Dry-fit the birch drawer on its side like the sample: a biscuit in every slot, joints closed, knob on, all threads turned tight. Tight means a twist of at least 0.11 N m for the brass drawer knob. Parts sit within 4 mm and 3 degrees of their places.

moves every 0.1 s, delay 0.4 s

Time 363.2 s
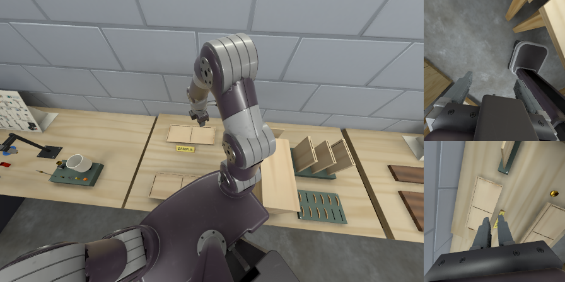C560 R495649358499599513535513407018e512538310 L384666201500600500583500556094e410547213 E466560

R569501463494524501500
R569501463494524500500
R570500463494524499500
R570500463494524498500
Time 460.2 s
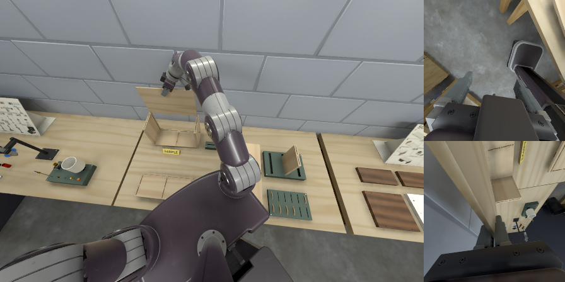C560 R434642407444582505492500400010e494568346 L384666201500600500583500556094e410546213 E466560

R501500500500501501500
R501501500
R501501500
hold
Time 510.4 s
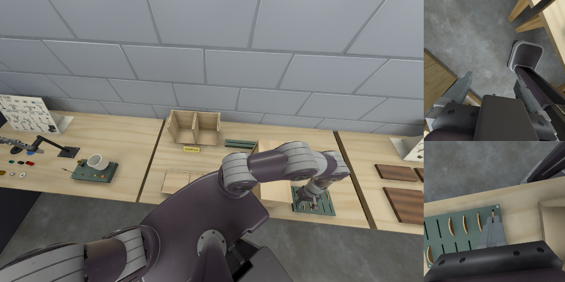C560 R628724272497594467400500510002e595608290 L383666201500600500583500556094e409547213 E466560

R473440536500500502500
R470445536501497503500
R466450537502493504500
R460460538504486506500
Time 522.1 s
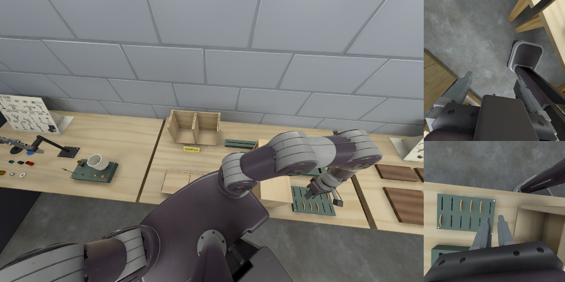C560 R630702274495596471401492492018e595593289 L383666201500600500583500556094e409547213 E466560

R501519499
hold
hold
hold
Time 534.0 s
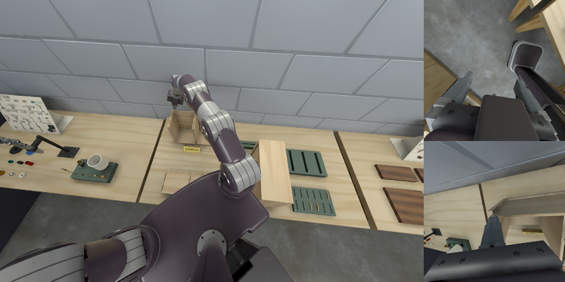C560 R440679414470595512595531493000e487593352 L384666201500600500583500556094e410547213 E466560

hold
hold
R501500500
R501505500
R501510500501501500500
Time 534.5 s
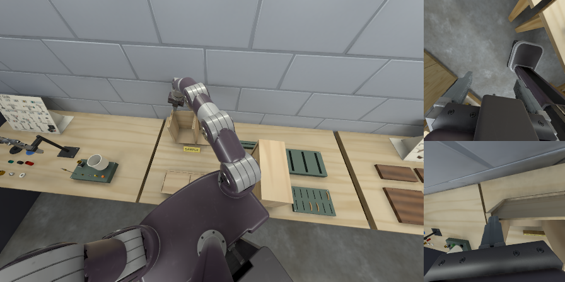C560 R440682415468594512594532493000e487596353 L384666201500600500583500556094e410547213 E466560

R501510500
R501509500
R501512500
R501514500
R501516500
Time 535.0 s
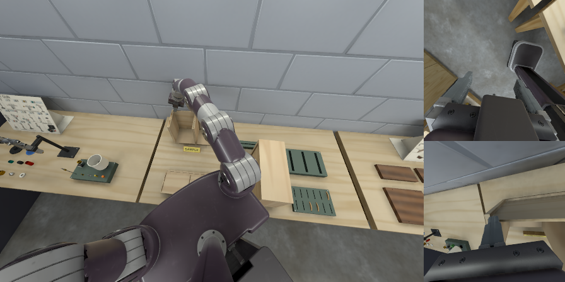C560 R440684415468594513594533492000e487598353 L384666201500600500583500556094e410547213 E466560

R501517500
hold
R501518500
hold
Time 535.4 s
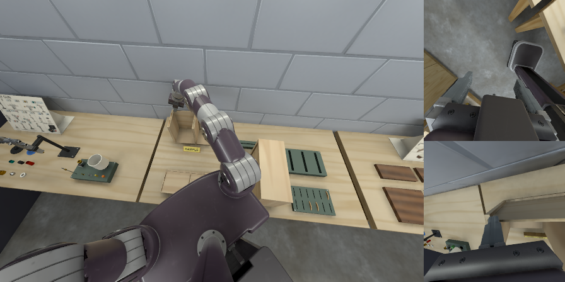C560 R439684416468594514594533493000e486599354 L384667201500600500583500556094e410547214 E466560

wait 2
R501519499
R501519498
R501519497
hold
R501520496
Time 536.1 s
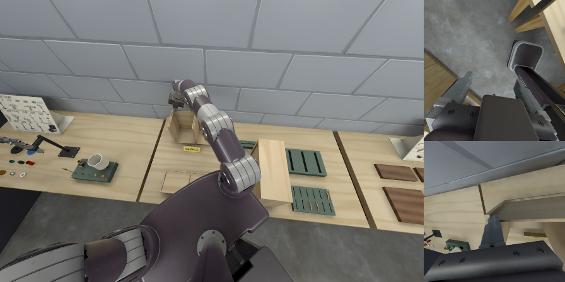C560 R439684417468594514594533493000e486599355 L384667202500600501583500556094e409547215 E466560

R501520495
R501520494
hold
R501516496
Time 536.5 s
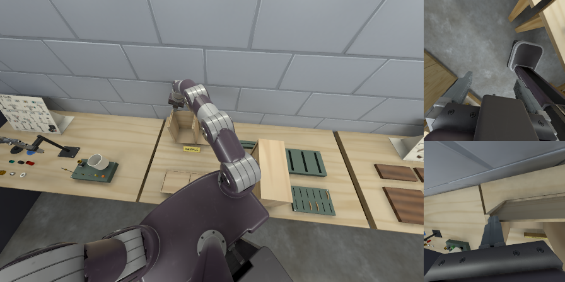C560 R439684416468594514594534493000e486598354 L384667201500600500583500556094e409547214 E466560

R501517496
R501518497
R501519499
R501519501
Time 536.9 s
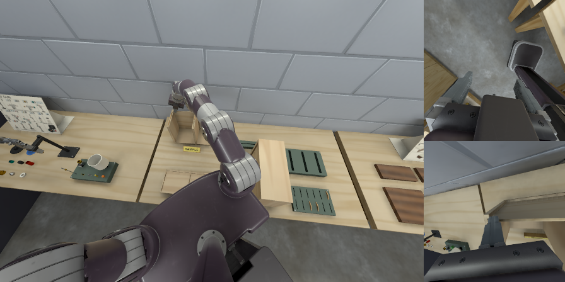C560 R439685415468594515594533493000e486597353 L384666201500600500583500556094e410547214 E466560

R501520502
hold
hold
hold
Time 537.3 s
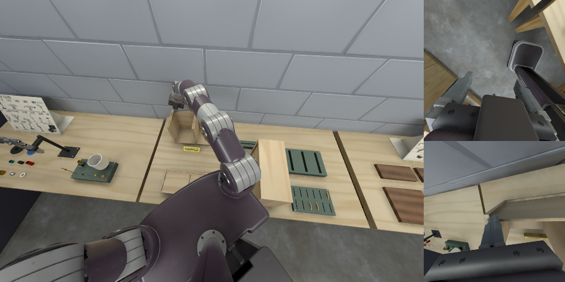C560 R439685416468594515594533493000e486598354 L383666201500600501583500556094e409547214 E466560

R501511501
R501501500
R501487501
R503473500499500500519
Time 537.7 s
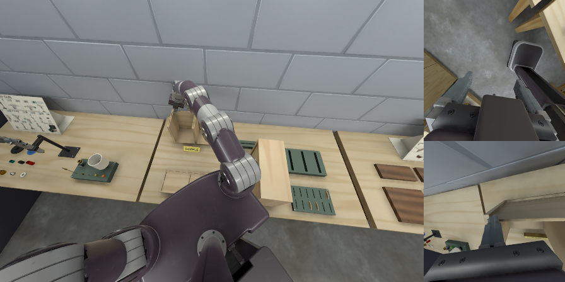C560 R439685417468594514594533493000e486600355 L383667202500600501583500556094e409547215 E466560

R510467493499503500500
R519473485498506500500
R533484476495511500500
R545495468492516500500
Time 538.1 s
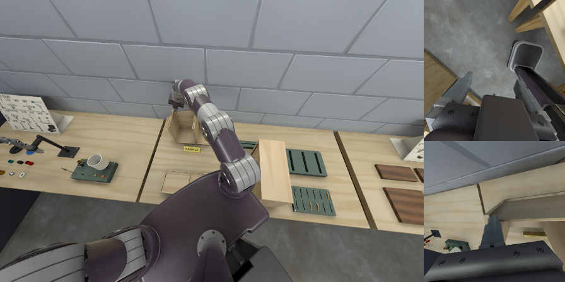C560 R440683415469594512594532492000e487597352 L384666201500600500583500556094e411546213 E466560

R555500462490520500500
R561501458489522500500
R564501456489523500500
R564501455489524499500
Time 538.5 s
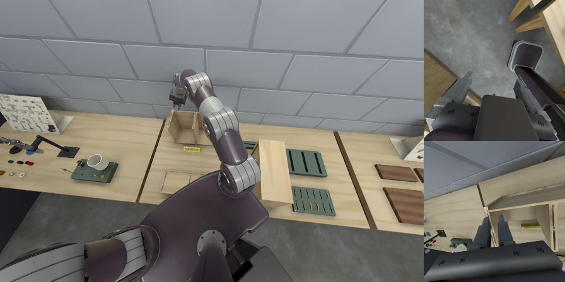C560 R449673408470595512592532479019e493577348 L384666201500600500583500556094e410547213 E466560

R563501455489524498500
R563501455489523498500
R563502455490523498500
R563502456490523498500
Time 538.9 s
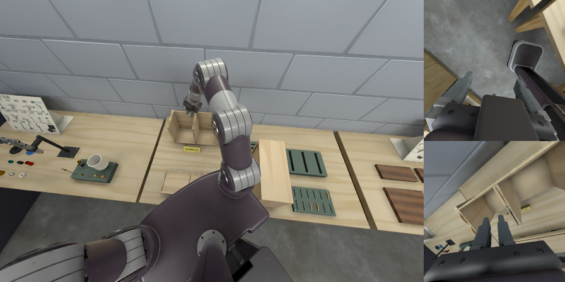C560 R470673393472596508583529451019e503566343 L384666201500600500583500556094e410547213 E466560

R563501456490524498500
R563501456490524497500e534487488 Le501500500
R563501456491524496500e535490488
R563501456491524496500e537491488 Le501500500
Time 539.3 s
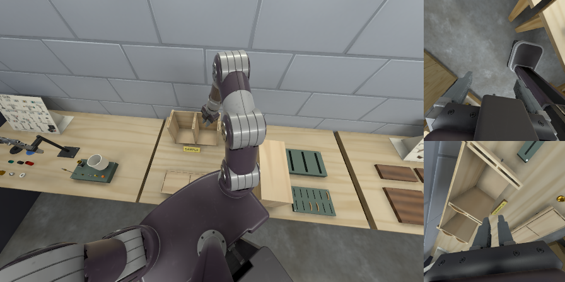C560 R496673376475597504561519423019e516558336 L384666201500600500583500556094e410547213 E466560

R563502456491524496500
R562502456491523496500
R562501456491524496500
R562501456491524495500
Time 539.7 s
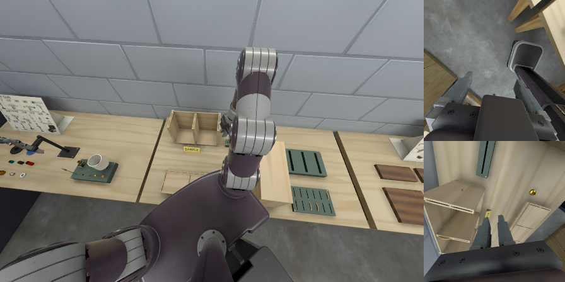C560 R521673358478597500532507406019e530553330 L384667201500600500583500556094e410547213 E466560

R563501456491524495500
R562501456491524494500
R563500456492524494500
R563500456492524494500
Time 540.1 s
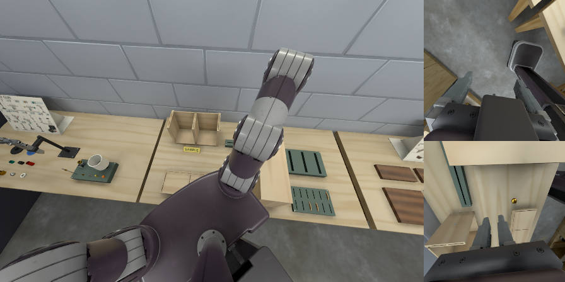C560 R547674340480598496499496400019e546551323 L384667201500600500583500556094e410548213 E466560

R562500456492524494500
R563500457492524493500
R562501457492524493500
R561504458492524493500
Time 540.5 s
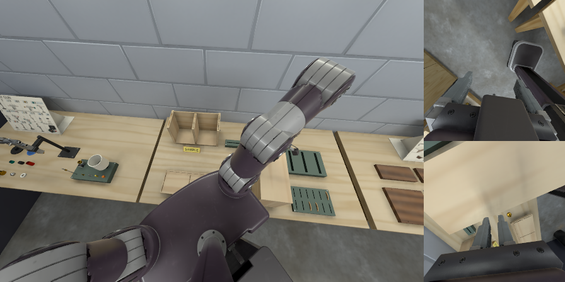C560 R576674319484598492460486409019e565552310 L383667201500600500583500556094e410548213 E466560

R559511460493524493500
R555519462493523493500
R552529465493524492500
R548538468494524492500
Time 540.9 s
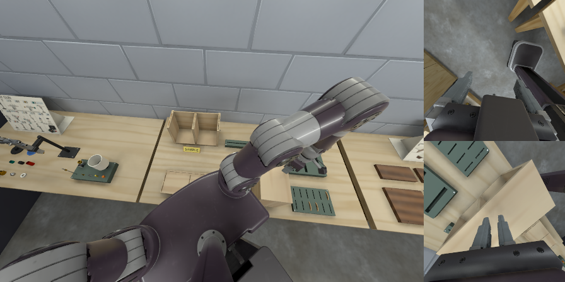C560 R598674304487598488434482427019e574556302 L383667201500600500583500556094e410548213 E466560

R545547470495524491500
R543552471495523491500
R541555472495523491500
R540556473495523491500
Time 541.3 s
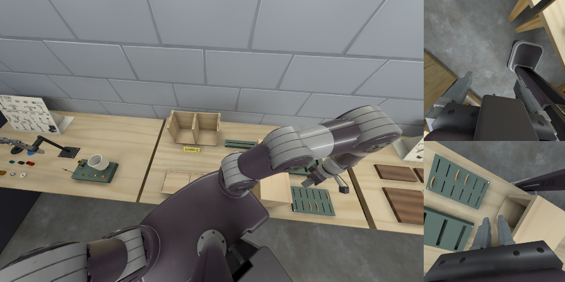C560 R620682288490598483412483455019e587568294 L383667201500600500583500556094e410548214 E466560

R534555477496520491500
R525553483497515493500
R514545491498508495500
R505534497
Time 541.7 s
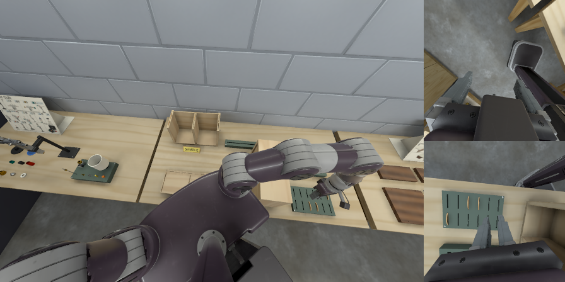C560 R638703276493597479401490488019e598592287 L383667201500600500583500556094e409548214 E466560

R501519500
hold
hold
hold
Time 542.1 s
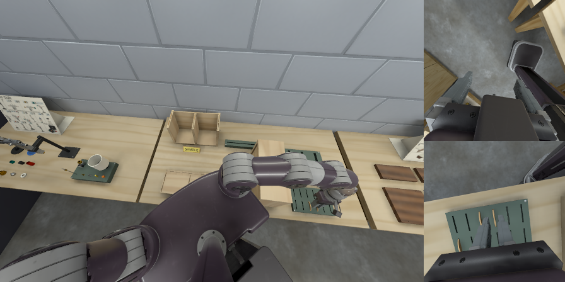C560 R648725268495597476401498510019e600620284 L383667201500600500583500556094e409548214 E466560

hold
hold
R498499501
hold
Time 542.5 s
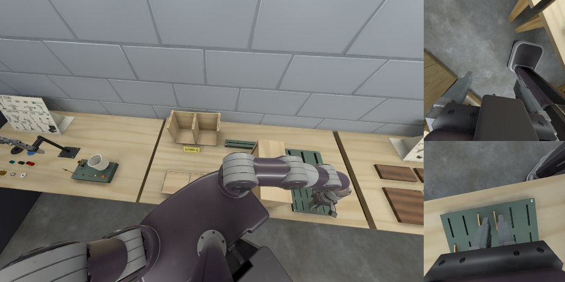C560 R649730268497597476401499510019e600626284 L383667201500600500583500556094e409548214 E466560

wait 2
R498506501499501500500
R498511501
R498512501
R499509501500500500493
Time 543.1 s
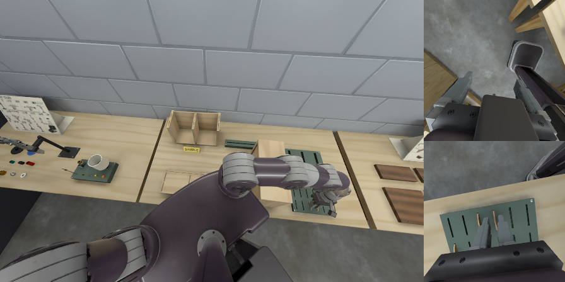C560 R648730268497597475401499510019e600626284 L383667201500600500583500556094e409548214 E466560

R499505501
hold
R499500500
R499499500500500500488
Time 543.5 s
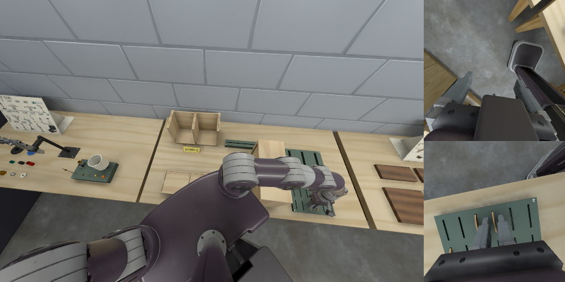C560 R648734268496597475401499511019e598632284 L383667201500600500583500556094e409548214 E466560

R499499500
hold
hold
hold
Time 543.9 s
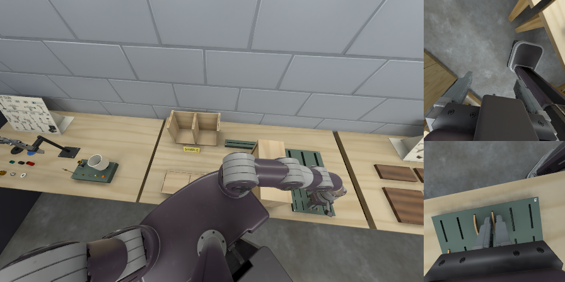C560 R648735268497597475401499511003e598633284 L383667201500600500583500556094e409548214 E466560

hold
hold
R498499501
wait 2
R498493500
R498486501
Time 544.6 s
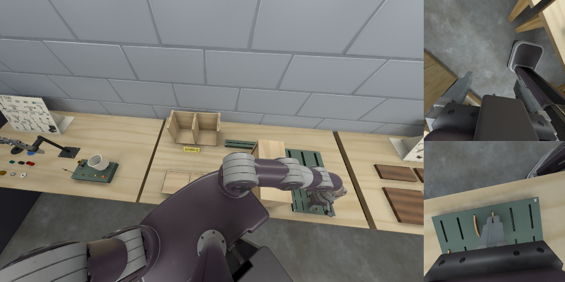C560 R648735268496597475401499511002e598633284 L383667201500600500583500556094e409548214 E466560

R496475502
R493466506
R485459516
R475457527
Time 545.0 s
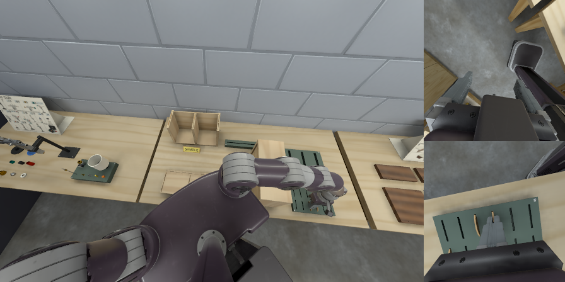C560 R648734268497597475401499511002e598632284 L383667201500600500583500556094e409548214 E466560

R467454536
R462453540
R460452542
R460453543
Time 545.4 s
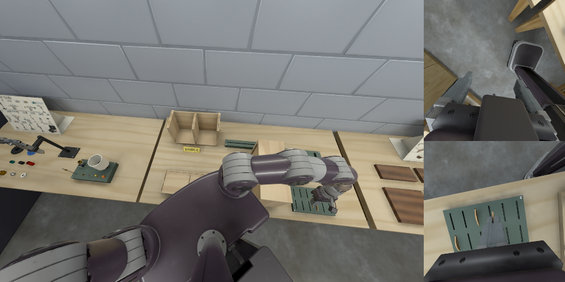C560 R643718275497597475401500511002e600607289 L383667201500600500583500556094e409548214 E466560

R460453543
R460453543500500501500
R459454543500499501500
R457457543501497502500
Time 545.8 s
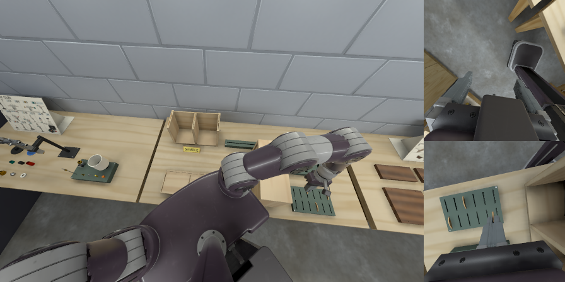C560 R630701289498597475401500511002e594589296 L383667201500600500583500556094e409548213 E466560

R454464541502491504500
R451470540503484505500
R446478539505476506500
R441486537506470508500
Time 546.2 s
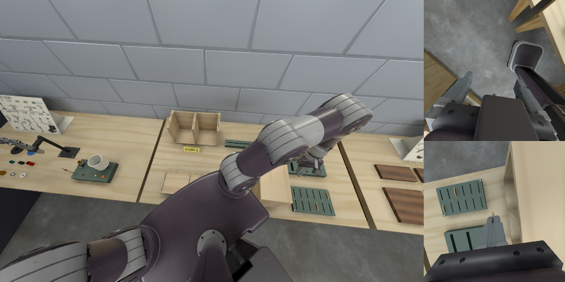C560 R613681307498597474400501509002e581569307 L383667201500600500583500556094e410548213 E466560

R438493536507464508500
R435498535508459508500
R434500535509456507500
R434500535509455507500
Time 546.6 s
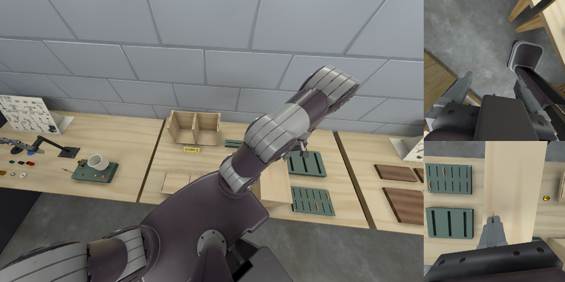C560 R593670323499598478402495482002e566555314 L383667201500600500583500556094e410548213 E466560

R433500535508455506500
R433500535508455504500
R433500535508454503500
R434500535508454502500
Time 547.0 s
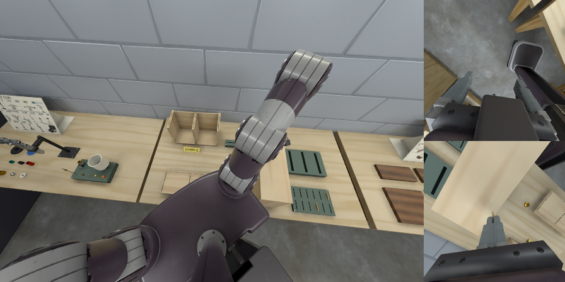C560 R567669338500599488429491430002e550550319 L384667201500600500583500556094e410548213 E466560

R434499536508455501500
R433499536508455500500
R433499536508454498500
R433499535508454497500
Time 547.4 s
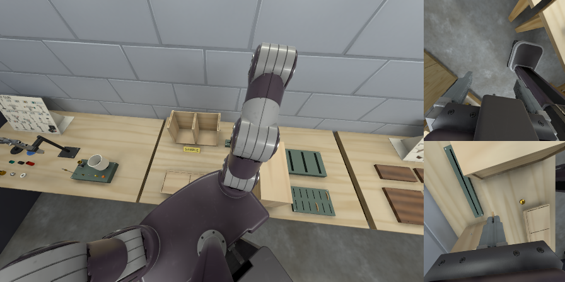C560 R539669352501600498486498401002e534548324 L384667201500600500583500556094e410548213 E466560

R433499535507455496500
R433499535507455495500
R433499535507456494500
R436499534507458493500
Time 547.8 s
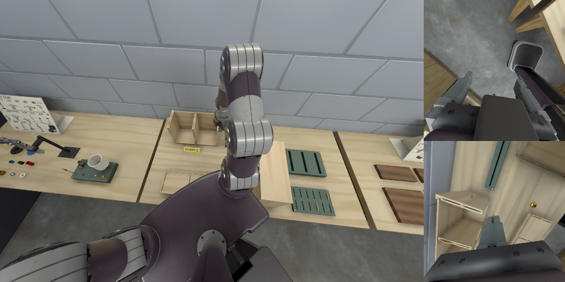C560 R512669366502600509549506413002e518550328 L384667201500600500583500556094e410548213 E466560

R447498528506465493500
R460500521505473495500
R477508513503484497500
R491518506501493499500
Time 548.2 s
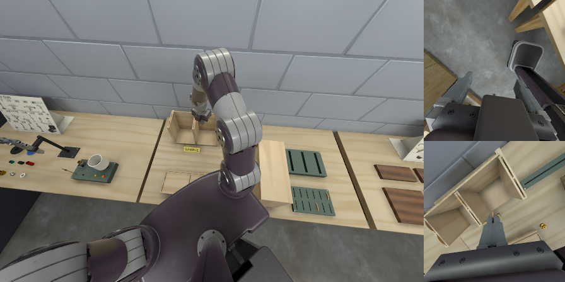C560 R482669382503598520594504466002e499557332 L384667201500600500583500556094e410548213 E466560

R498525502
R501526501
R501516501
R501506500
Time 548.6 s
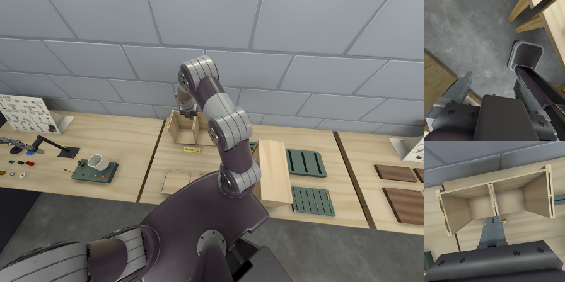C560 R471672388503597524600499491002e493561334 L384667201500600500583500556094e411548213 E466560

hold
hold
hold
hold
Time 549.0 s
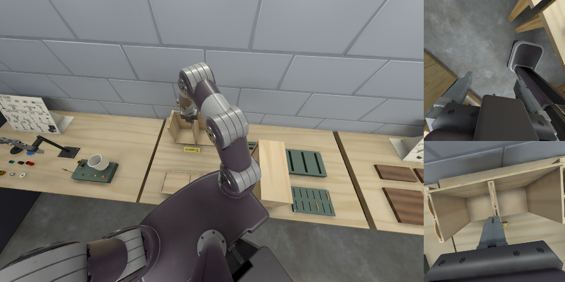C560 R471681388502597524600500492002e491568338 L384667201500600500583500556094e410548213 E466560

R502499499
R503499499
R503499499
hold
hold
